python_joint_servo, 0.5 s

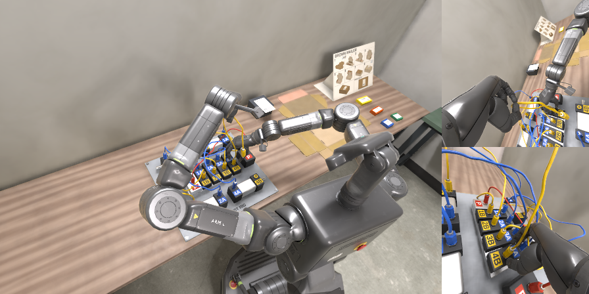R joints 98 17 -107 94 79 -32 35, 469 105 906, -8 17 -98, 59 80 9, 33, tips 15 23 124, 24 70 125, 7 72 125, -10 40 64, -21 39 59. L joints -29 119 71 110 116 -63 14, 415 194 1241, 15 -12 -98, -77 61 -19, 0, tips 18 -38 107, 19 -52 108, 6 -45 63, -10 -43 56, -22 -42 51. Torso joints 274. Base. Camera -169 534 1863, 57 -31 -76, -37 -92 10
right.servo_j([1.703, 0.294, -1.876, 1.640, 1.373, -0.553, 0.608])
right.gripper.move(0.033)
right.move_thumb(0.015, 0.023, 0.124)
right.move_index(0.024, 0.070, 0.125)
right.move_middle(0.007, 0.072, 0.125)
right.move_ring(-0.010, 0.040, 0.064)
right.move_little(-0.021, 0.039, 0.059)
left.servo_j([-0.513, 2.082, 1.239, 1.926, 2.024, -1.104, 0.242])
left.gripper.move(0.000)
left.move_thumb(0.018, -0.038, 0.107)
left.move_index(0.019, -0.052, 0.108)
left.move_middle(0.006, -0.045, 0.063)
left.move_ring(-0.010, -0.043, 0.056)
left.move_little(-0.022, -0.042, 0.051)
torso.move(0.274)
base.move(0.000, 0.000, 0.000)

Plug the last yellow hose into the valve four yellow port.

right.servo_j([1.857, 0.450, -1.809, 1.790, 1.556, -0.659, 0.532])
right.gripper.move(0.032)
right.move_thumb(0.015, 0.024, 0.124)
right.move_index(0.023, 0.069, 0.125)
right.move_middle(0.006, 0.072, 0.125)
right.move_ring(-0.010, 0.040, 0.066)
left.servo_j([-0.512, 2.082, 1.239, 1.928, 2.023, -1.104, 0.243])
left.move_thumb(0.019, -0.046, 0.102)
left.move_index(0.021, -0.045, 0.103)
left.move_middle(0.006, -0.044, 0.063)
left.move_little(-0.021, -0.041, 0.052)
